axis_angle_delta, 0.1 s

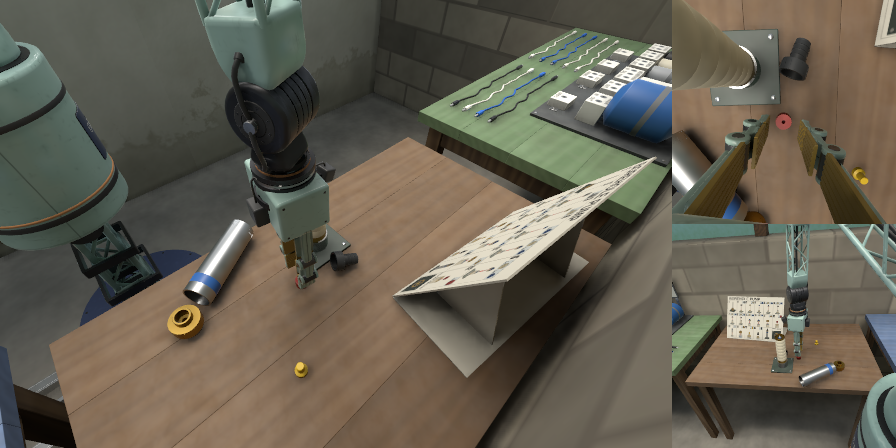R 315 -575 66, 0 1 -100, -17 -99 -1, 45. Camera 136 -888 584, 44 50 -74, 75 -67 0

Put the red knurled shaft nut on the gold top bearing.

position: -0.1 0.0 -0.6; rotation: -0.23 -0.09 0.97 1.1
